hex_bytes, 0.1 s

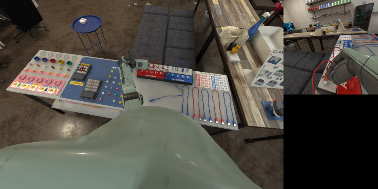R 20 765 719, 11 74 66, 98 1 -18, 0, tips 20 47 148, 23 64 149, 8 52 88, -14 49 78. Base. Camera 846, 0 88 47, 100 0 0

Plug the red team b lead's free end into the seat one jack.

7FA802803800800800FFF7F77C98127EF83F8138008008007FF80080C800800800
